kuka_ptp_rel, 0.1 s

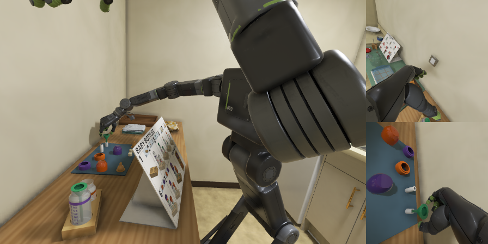R joints 73 59 -98 49 123 -28 -69, 579 -562 912, 21 -32 -92, 84 55 0, 34, tips 14 13 125, 15 80 126, 6 43 74, -10 40 66, -22 39 59. L joints 87 35 -35 102 49 -103 107, 546 188 1405, 54 -61 -58, -69 -71 12, 96, tips 15 12 123, 21 -106 124, 4 -106 125, -13 -107 122, -28 -104 102. Torso joints 390. Base. Camera 474 530 1300, -33 -91 -26, -94 32 9

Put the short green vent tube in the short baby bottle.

; hold
